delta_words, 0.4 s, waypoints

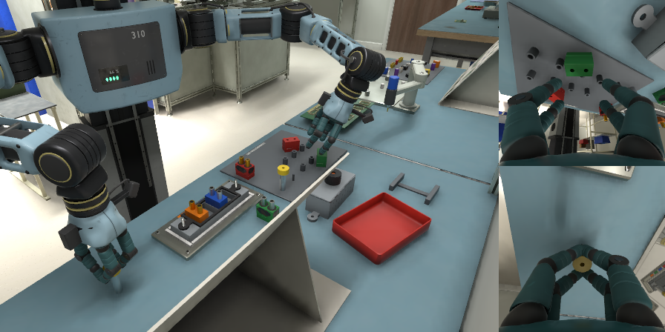R -243 449 398, 0 100 0, 89 0 -46, 0, tips 19 -2 130, 19 4 130, -19 4 130, -19 -2 130. L 167 430 801, -41 91 7, -19 -1 -98, 55, tips 18 36 131, 19 -36 131, -19 -36 131, -19 36 131. Base. Camera 508, -1 53 85, 100 2 0

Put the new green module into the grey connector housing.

R left 1t500504498i500491495m500494497r500506497 L right 4 down 5 away 6 ccw 1 open 1t500501500i500500500m500500500r500500500 B500500500
